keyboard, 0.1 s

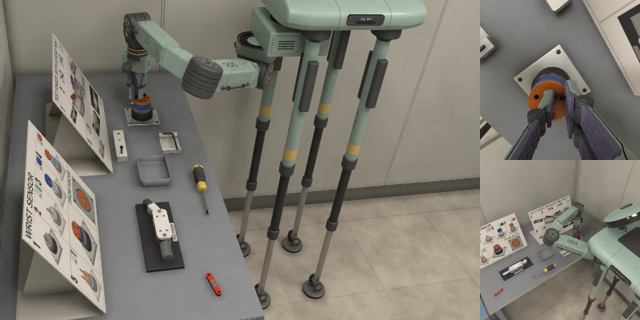R -234 975 1660, 0 100 0, -94 0 35, 13. Base. Camera 1075, 7 59 81, 99 -11 0

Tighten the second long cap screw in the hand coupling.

-
